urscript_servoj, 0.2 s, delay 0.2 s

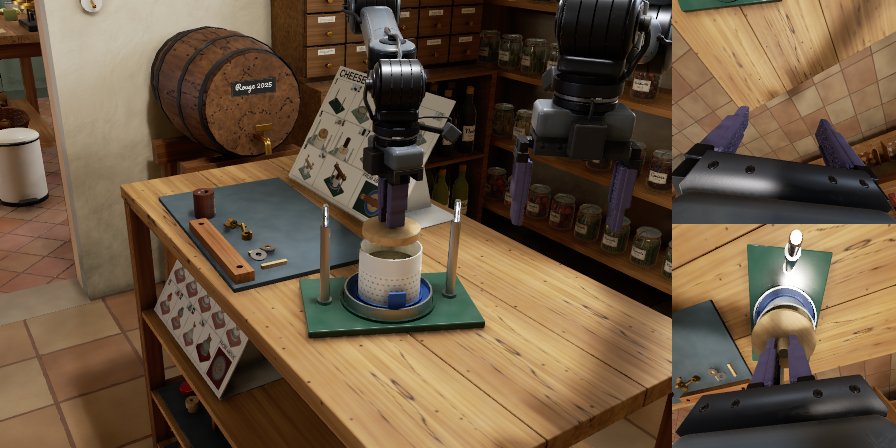R joints -5 4 -46 91 0 -85 71, 281 4 984, -1 0 -100, 42 91 -1, 17. L joints -7 -1 11 111 3 -104 20, 379 319 1110, 0 0 -100, -57 82 0, 94. Torso joints 758. Base. Camera 1065 596 1399, -68 -61 -40, -68 74 1
servoj([-0.0819, 0.0774, -0.7948, 1.5830, -0.0018, -1.4791, 1.2312]) # right
rq_move(210) # right
servoj([-0.1244, -0.0141, 0.1931, 1.9452, 0.0567, -1.8204, 0.3555]) # left
rq_move(0) # left
set_torso([0.758])
set_base([0.000, 0.000, 0.0000])

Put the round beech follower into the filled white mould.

servoj([-0.0771, 0.0709, -0.7981, 1.5386, 0.0051, -1.4412, 1.2349]) # right
rq_move(232) # right
set_base([0.000, 0.000, 0.0003])
